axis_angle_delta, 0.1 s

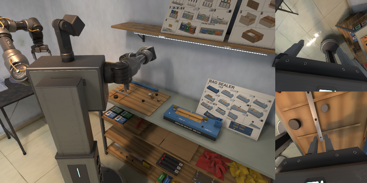R 533 -273 73, 0 0 -100, 78 -62 0, 22. L 534 381 358, 0 0 -100, 0 -100 0, 110. Base. Camera -819 -331 864, 86 -2 -52, -3 -100 -1

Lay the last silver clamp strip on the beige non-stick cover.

right position: 2.9 4.2 -0.6; rotation: 0.38 -0.92 0.02 0.3
left position: 0.0 0.0 0.1
base: 0.0 0.0 0.0
